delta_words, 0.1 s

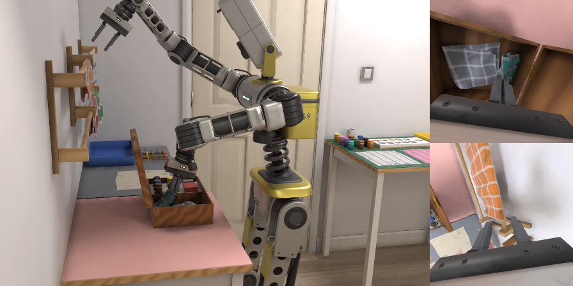R -411 89 1730, -58 79 -19, -77 -61 -16, 42. L -143 614 1629, -31 95 -5, -93 -31 -20, 3. Base. Camera 716, 0 25 97, 100 -2 0

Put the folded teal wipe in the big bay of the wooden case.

R right 0 L right 1 down 1 close 3 B500500500
